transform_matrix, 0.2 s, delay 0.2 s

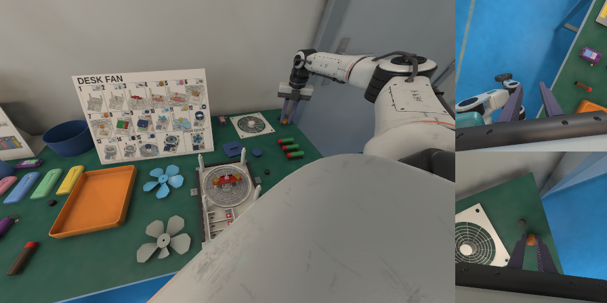R 402 -674 24, 0 0 -100, -85 -53 0, 22. L 316 327 135, -1 1 -100, 100 1 -1, 40. Base. Head -42 46. Camera 130 -54 445, 52 -46 -72, -67 -74 0
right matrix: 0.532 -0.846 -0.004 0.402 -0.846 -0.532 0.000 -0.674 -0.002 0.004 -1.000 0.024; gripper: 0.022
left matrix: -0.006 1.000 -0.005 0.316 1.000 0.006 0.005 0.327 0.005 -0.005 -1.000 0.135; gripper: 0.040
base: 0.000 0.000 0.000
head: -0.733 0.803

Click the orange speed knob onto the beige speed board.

right matrix: 0.532 -0.847 -0.003 0.394 -0.847 -0.532 0.000 -0.641 -0.002 0.003 -1.000 0.111; gripper: 0.000
